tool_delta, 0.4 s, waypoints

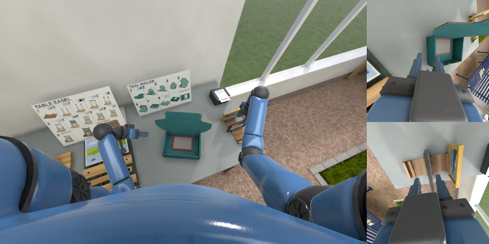R 362 731 450, -2 100 -1, -34 0 94, 40. L -223 708 334, 53 79 33, 85 -45 -28, 30. Base. Camera 887, 0 86 50, 100 0 0

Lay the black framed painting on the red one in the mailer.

R491504516500499498500 L500500500 B500500500
